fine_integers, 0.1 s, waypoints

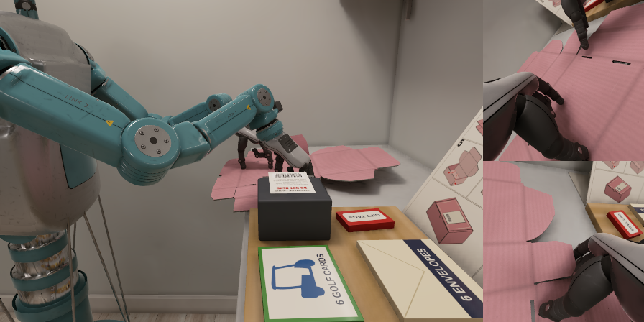R 647 -75 849, 11 39 -91, 60 -76 -26, 48, tips 15 5 125, 14 91 125, 6 44 74. L 593 111 840, 10 -7 -99, -82 56 -12, 52, tips 14 -1 124, 15 -91 125, 6 -43 74. Base. Camera 418 -763 1118, 14 95 -28, 99 -16 -4
64712,-7539,84859,-26348,-8564,-3219,4771,1529,465,12465,1449,9119,12491,623,4353,7396,59341,11131,83961,-14307,27225,-1636,5161,1409,-56,12372,1516,-9095,12513,611,-4340,7403,0,0,0

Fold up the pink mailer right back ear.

64834,-6875,85125,-26315,-8646,-3210,4640,1526,516,12460,1542,8745,12514,624,4352,7407,59427,11026,83253,-14671,27743,31,3665,1542,-461,12493,1535,-9082,12518,612,-4353,7389,-6,-4,1
